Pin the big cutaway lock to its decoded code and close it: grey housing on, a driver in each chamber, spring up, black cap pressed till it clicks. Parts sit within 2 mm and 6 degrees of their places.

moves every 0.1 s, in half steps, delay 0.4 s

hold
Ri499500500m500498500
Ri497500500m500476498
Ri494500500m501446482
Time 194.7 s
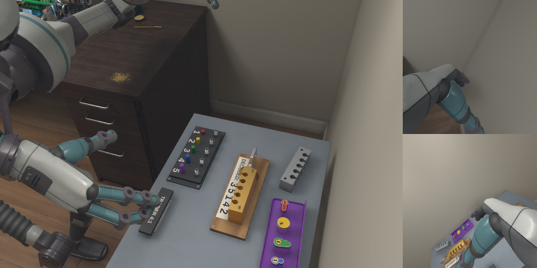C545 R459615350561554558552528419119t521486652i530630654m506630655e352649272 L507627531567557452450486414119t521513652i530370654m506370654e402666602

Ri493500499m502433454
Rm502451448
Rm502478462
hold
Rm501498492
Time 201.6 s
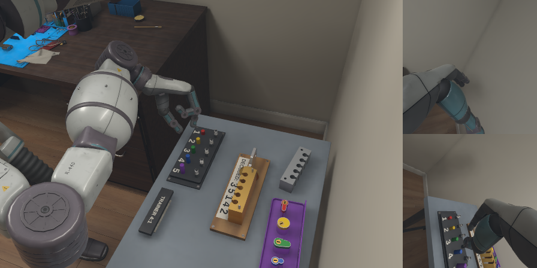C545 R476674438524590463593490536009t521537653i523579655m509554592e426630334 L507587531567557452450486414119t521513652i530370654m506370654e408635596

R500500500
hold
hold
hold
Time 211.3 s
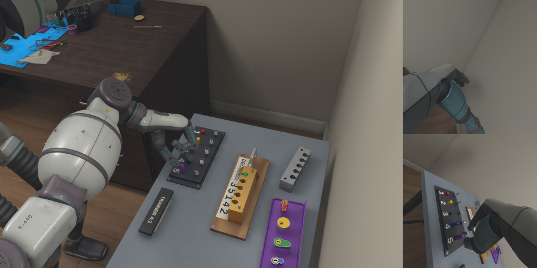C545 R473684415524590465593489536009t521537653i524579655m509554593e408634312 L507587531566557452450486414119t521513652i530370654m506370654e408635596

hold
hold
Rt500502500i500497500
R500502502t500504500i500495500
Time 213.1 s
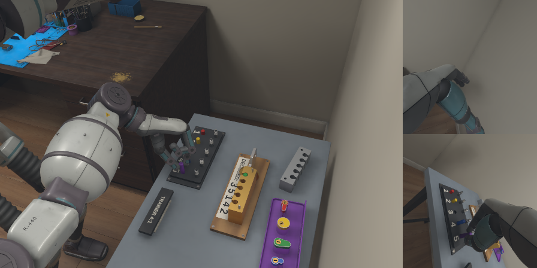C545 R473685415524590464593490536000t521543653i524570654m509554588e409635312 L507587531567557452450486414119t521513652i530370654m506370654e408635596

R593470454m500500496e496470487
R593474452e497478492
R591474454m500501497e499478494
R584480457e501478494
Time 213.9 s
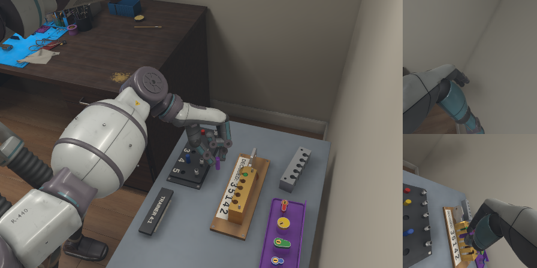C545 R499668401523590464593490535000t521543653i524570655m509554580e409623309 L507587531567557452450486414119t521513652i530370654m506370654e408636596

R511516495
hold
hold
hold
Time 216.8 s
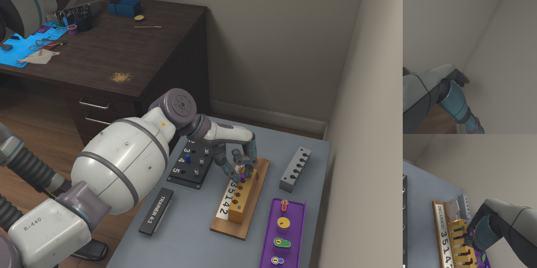C545 R512678395524590464593490536003t521541653i524572655m509556579e410626310 L507587531567557452450486414119t521513652i530370654m506370654e408635596

R497472510m500499506
R488468531m500499505
R474480557m499500503
R465498580498500500500e533504539
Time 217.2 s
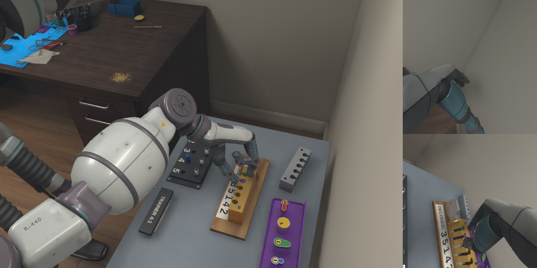C545 R512678395524590464593490536011t521536653i523579655m509555586e410626310 L507587531567557452450486414119t521513652i530370654m506370654e408635596

R462508590e540508550
R459512593498500500500e541512556
R457516593498500500500e541518560
R459514593498500500500e542518564
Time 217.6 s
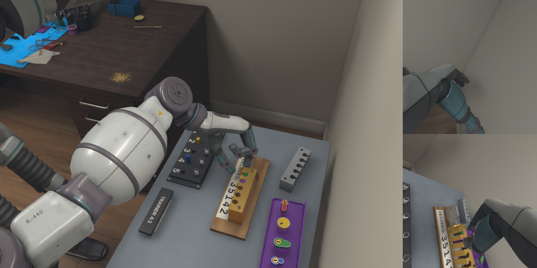C545 R509673401524590464593490536009t521537653i523579655m509554592e412625313 L507587530567557452450486414119t521513652i530370654m506370654e408635596

R459516593498500500500e541520570
R459514593498500500500e539518574
R457514593498500500500e536518575
R460520588498500500500e532520575
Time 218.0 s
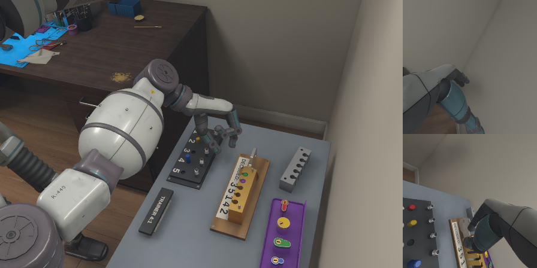C545 R500676423524590463593489536009t521537653i523579655m508554593e422628327 L507587531567557452450486414119t521513652i530370654m506370654e408635596

R465530578498500500500e527526570
R476542557e515528554
R486554530e502532531
R497552510e494526511
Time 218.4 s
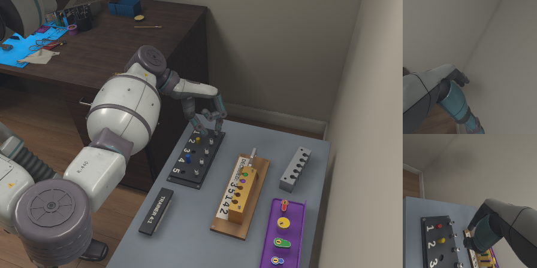C545 R491679442525589462593489536009t521537653i523579655m508554593e430633342 L507587531567557452450486414119t521513652i530370654m506370654e408635596

R498546502e494522503
R500526500
R500512500
hold
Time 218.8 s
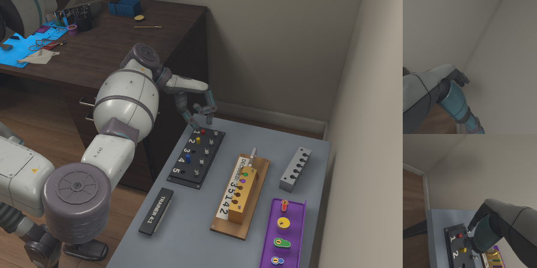C545 R487688452525589461593490536009t521537653i523579655m508554593e431639350 L507587531567557452450486414119t521513652i530370654m506370654e408635596

hold
Rt502499501
Rt503499501
hold
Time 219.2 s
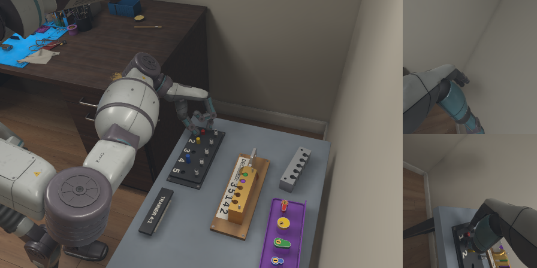C545 R487692453525589461593490536009t520537653i523579655m508554593e431640350 L507587531567557452450486414119t521513652i530370654m506370654e408635596

hold
Rt502502500i500497500
R500504498t502505500i501494500
Ri501494500
Rt502506500i501494500
Rt502505500i501494500
Rt501505500i500494500
Rt502502499i500497499
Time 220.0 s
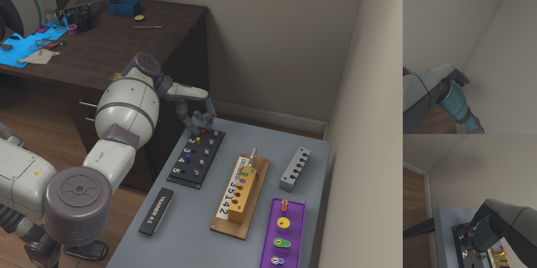C545 R487692453525589461593490536007t520538653i523577655m508554593e431640350 L507587531567557452450486414119t521513652i530370654m506370654e408636596

Rt502506498i501494497m501500498
Rt503509497i502491496m501499496
Rt503511497
Rt503510497m500500496
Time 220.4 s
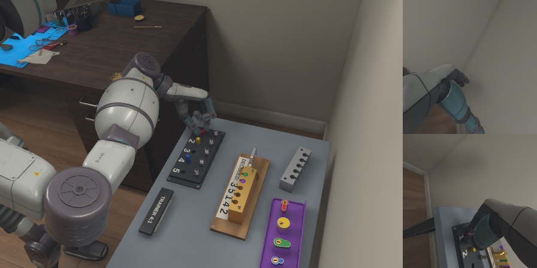C545 R487692453525589461593490536000t520543654i524571656m508554593e431640350 L507587531567557452450486414119t521513652i530370654m506370654e408635596

Rm500500496
Rm500500496
Rm500500496
hold
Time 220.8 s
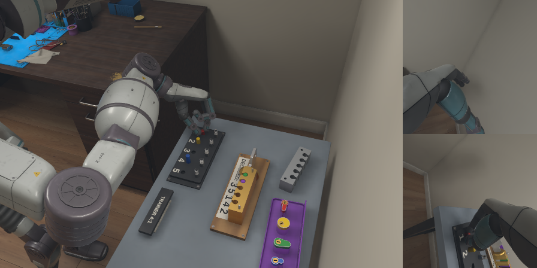C545 R487693453525589461593490536000t520543653i525570655m509554589e431640350 L507587531567557452450486414119t521513652i530370654m506370654e408635596

Rm500500496
hold
Rm500501497
R502498500
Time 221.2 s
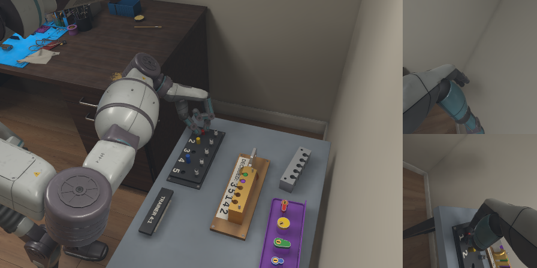C545 R487693453525589461593490536000t520543653i525570655m509554584e431640350 L507587531567557452450486414119t521513652i530370654m506370654e408635596

R500482500
R500462498t503508498i501493498m500501498
R504440486t502505499i500496499m500501499
R510430469t502504499i500497499m500500501e502458472
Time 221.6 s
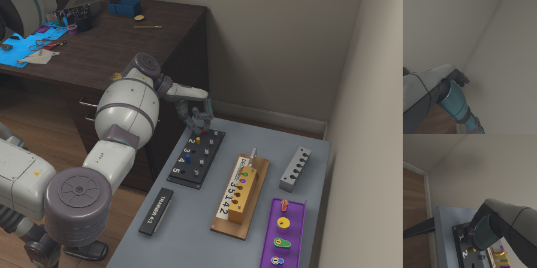C545 R487693453525589461593490536000t520543653i525570655m509554581e431640350 L507587531567557452450486414119t521513652i530370654m506370654e408635596

R520444438m500499503e489458446
R528468411t501504499m500499504e473470426
R532484397t501505499i501495499e463478416
R534486396t500504499e458478418
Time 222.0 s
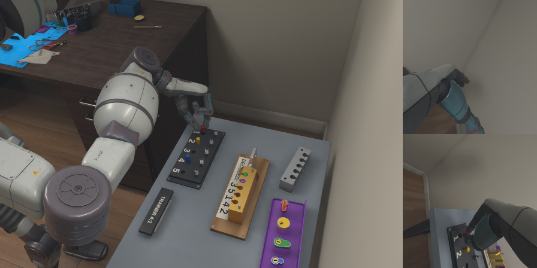C545 R487686452525589461593490536000t521543653i525570655m509556579e431637349 L507587531567557452450486414119t521513652i530370654m506370654e408635596

R534484398m500500501e456478422
R533484400e453480425
R533484400t500505499e451480429
R534484398e450480433
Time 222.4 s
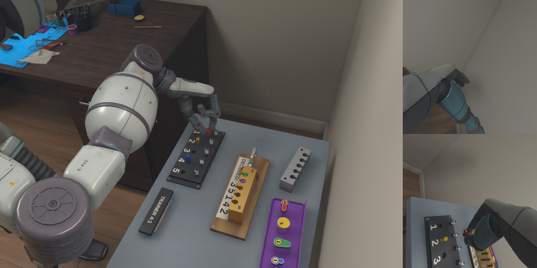C545 R493677433525589461593490536000t521543653i525571655m509555583e425629330 L507587531567557452450486415119t521513652i530370654m506370654e408636596

R531484399e452480439
R530488407t501504499e455484446
R530496423t501505498e465490461
R530512441t501505499e475500475
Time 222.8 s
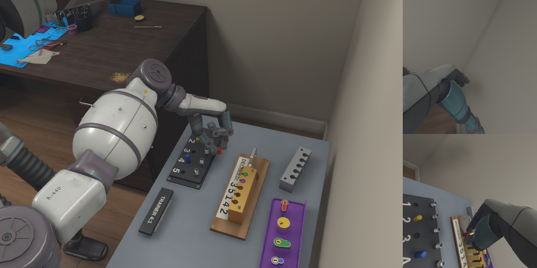C545 R500673411525589461593490536000t521543653i525571655m509555583e415625315 L507587531567557452450486415119t521513652i530370654m506370654e408636596

R527522465t501506499i500494498m500500499e487506488
R520524483t501504499i500496498
R511516493
R504504499500500498500m500500501
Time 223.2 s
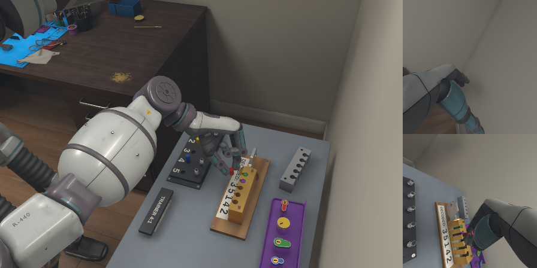C545 R506672393525589461593490536000t521543653i525571655m509555583e407622307 L507587531567557452450486415119t521513652i530370654m506370654e408636596

R500500500
hold
hold
hold
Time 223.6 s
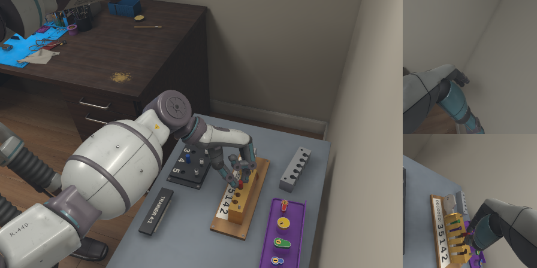C545 R510676389525589461593490536000t521543653i524571655m509555583e407624306 L507587531567557452450486414119t521513652i530370654m506370654e408635596

R502500502495500505500
R502500502492500513500
R503498504490500515500t500505499i501495499
R503500504490500515500t500504499i501496499
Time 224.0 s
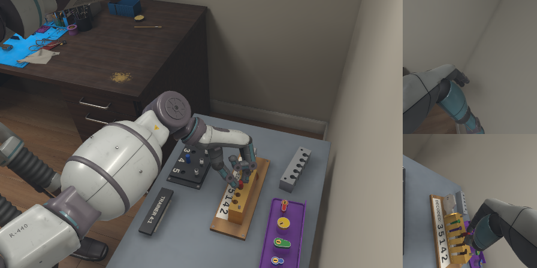C545 R510676389525589461593489536000t521543653i524571655m509555584e406624306 L507587531567557452450486414119t521513652i530370654m506370654e408635596

R501506504
R500510500
R498514500
R500510500
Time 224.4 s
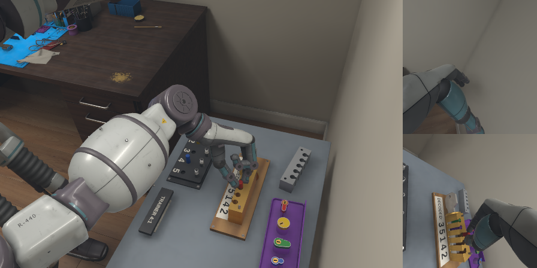C545 R510676390517588456593500536000t520543653i525571655m509555584e411621310 L507587531567557452450486414119t521513652i530370654m506370654e408635596

hold
hold
R500500500
hold
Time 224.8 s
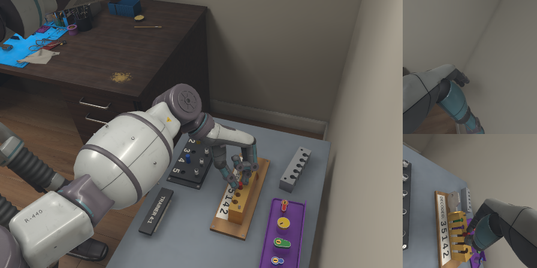C545 R510678390516588455593502536000t520543653i525571655m509555584e411622311 L507587531567557452450486414119t521513652i530370654m506370654e408635596

hold
Rt500502500i500498500
Rt499500500i500499500
Rt500499500i500501500
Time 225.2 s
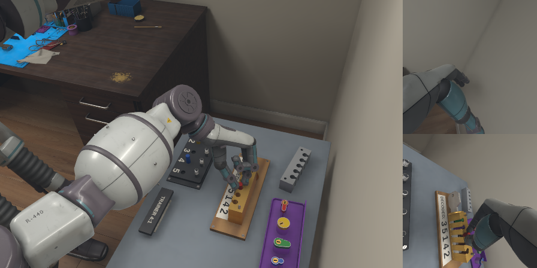C545 R510678390516588455593502536000t520543653i525571655m509555584e411622311 L507587531567557452450486414119t521513652i530370654m506370654e408635596

hold
Rt501499500i500501500
Ri500502500
Rt500495500i499505500
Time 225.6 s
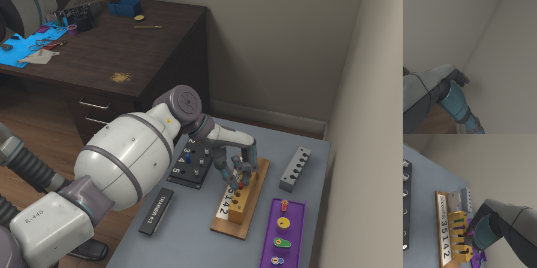C545 R510678390516588455593502536001t520542653i524571655m509555584e411622311 L507587531567557452450486414119t521513652i530370654m506370654e408635596

Rt500496500i499506500m500500504
Rt501497500i499505500m500500507
hold
Rm500499504
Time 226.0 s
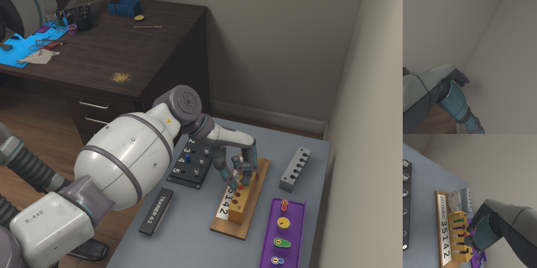C545 R510678390516588455593502536004t520540653i524574655m509555584e411622311 L507587531567557452450486414119t521513652i530370654m506370654e408635596

Rm500500502
R497490504m500500502
R491472509e504480501
R474468527
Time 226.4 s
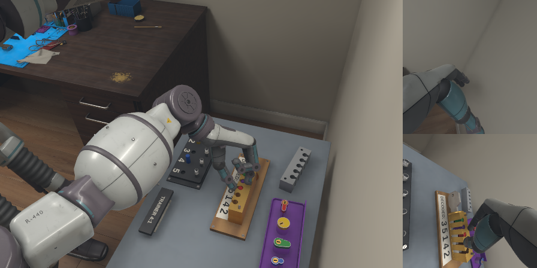C545 R510678390516588455593502536009t521537653i524579655m509554591e411622311 L507587531567557452450486414119t521513652i530370654m506370654e408635596

R451484548503500496500
R433506566505500495500
R426514571507500495500e506524513
R424516575507500495500e512524520
R424520575507500495500e513528524
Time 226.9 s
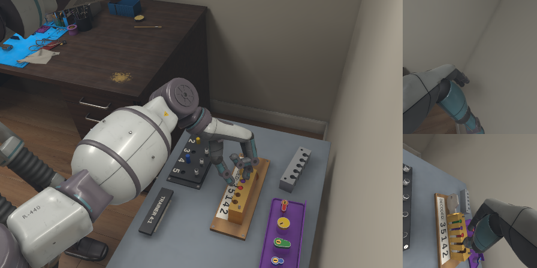C545 R507673394516588455593501536009t521537653i524579655m509554592e412620311 L507587531567557452450486414119t521513652i530370654m506370654e408635596

R426522573507500495500e514534528
R430520569507500495500e516536532
R440530559504500497500e514536530
R460544541e510534528
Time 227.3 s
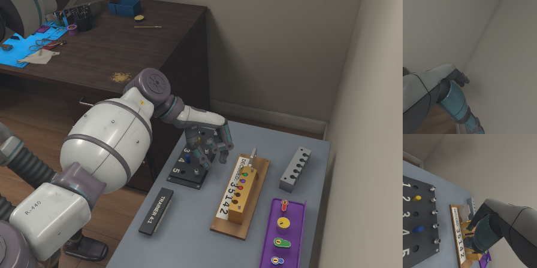C545 R493676407520589459593496536009t521537653i524579655m509554592e413624313 L507587531567557452450486414119t521513652i530370654m506370654e408635596

R479550521500502500500e504530517
R493544507
R498530502500500500500
hold
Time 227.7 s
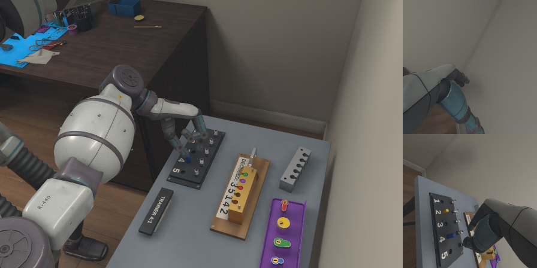C545 R478682423524590463593490536009t521537653i524579655m509554592e416633320 L507587531567557452450486414119t521513652i530370654m506370654e408635596

R500502498
R500500498
hold
hold
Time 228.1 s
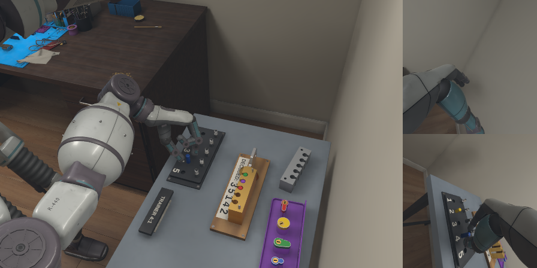C545 R476689425524590463593490535009t521537653i524579655m509554592e416637322 L507587531567557452450486414119t521513652i530370654m506370654e408635596

R500502500t500504500i500496500
Rt500505500i500494500
R498502498t500505500
Rt500505500i501494500
Rt500505500i501494500
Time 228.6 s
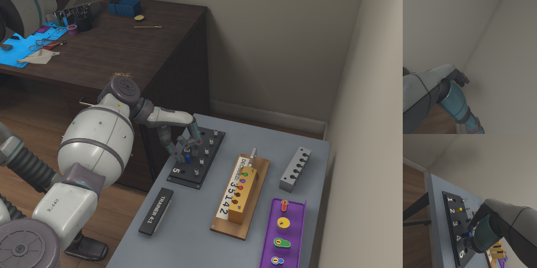C545 R476690424524590463593490536009t521537653i523579655m509554592e416637322 L507587531567557452450486414119t521513652i530370654m506370654e408635596

Rt500501500i500498500
Rt500503498i500496498
Rt501507497i501492497m500500497
Rt501510497i502490497m500499496
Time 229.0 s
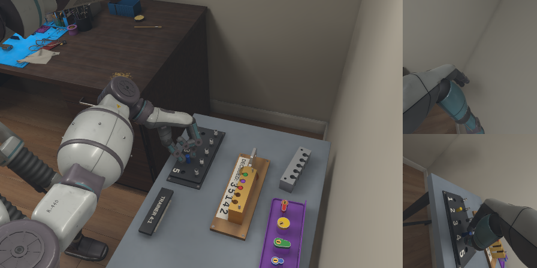C545 R476690424524590463593490536000t521543654i524573656m509554592e415638321 L507587531567557452450486414119t521513652i530370654m506370654e408635596

R500496500
R500482500m500500496
R500464500i501491497m500500496
R505444493m500500496e505466491
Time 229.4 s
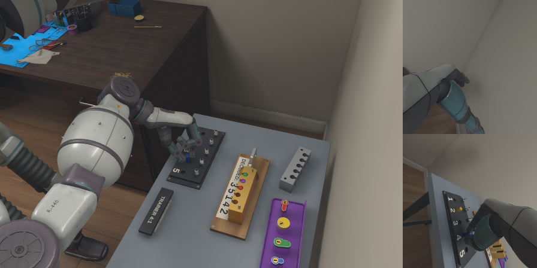C545 R476690424524590463593490536000t521543653i524571655m509554591e415638321 L507587531567557452450486414119t521513652i530370654m506370654e408635596

R515432482m500500496e502456484
R534442458e488458468
R549462436m500500496e472466454
R559476419e463470447
